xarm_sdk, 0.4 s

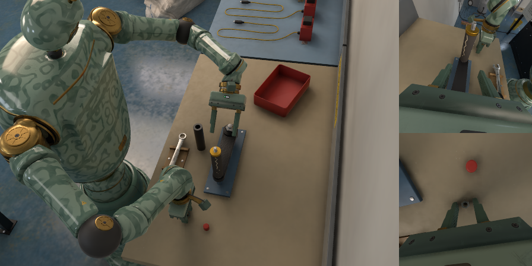R 408 -160 833, 1 1 -100, -2 -100 -1, 34. L 484 77 981, 0 -82 -58, -100 1 0, 61. Base. Camera 705 -656 1955, -24 57 -78, 96 25 -11
right.set_servo_cartesian([408.4, -159.9, 833.3, -179.6, -0.7, -1.2])
right.set_gripper_position(261)
left.set_servo_cartesian([483.6, 77.2, 980.6, -179.8, -54.8, -90.6])
left.set_gripper_position(471)
base.move(0.0, 0.0, 0.0)

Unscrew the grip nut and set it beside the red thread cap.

right.set_servo_cartesian([408.8, -159.5, 844.4, -179.5, -0.7, -1.2])
right.set_gripper_position(402)
left.set_servo_cartesian([483.9, 77.2, 980.8, -179.8, -54.8, -90.6])
